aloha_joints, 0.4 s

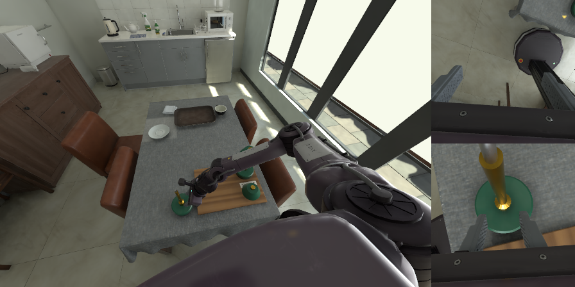R joints 62 39 -108 100 -24 -19 69, 419 -21 96, 22 47 -86, 90 -43 0, 44. L joints 24 145 -7 119 -84 55 106, 292 416 578, 0 0 -100, 0 -100 0, 110. Torso joints 851. Base. Head -26 49. Camera 125 -32 807, 59 -29 -75, -43 -90 0
[0.420, 2.534, -0.121, 2.071, -1.463, 0.966, 1.849, 1.00, 1.087, 0.676, -1.893, 1.743, -0.422, -0.327, 1.205, 0.40, 0.851, 0.000, 0.000, 0.000, -0.448, 0.849]

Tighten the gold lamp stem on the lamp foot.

[0.421, 2.530, -0.122, 2.075, -1.461, 0.962, 1.853, 1.00, 0.976, 0.601, -1.927, 1.578, -0.158, -0.228, 1.072, 0.40, 0.852, 0.000, 0.000, 0.000, -0.447, 0.848]
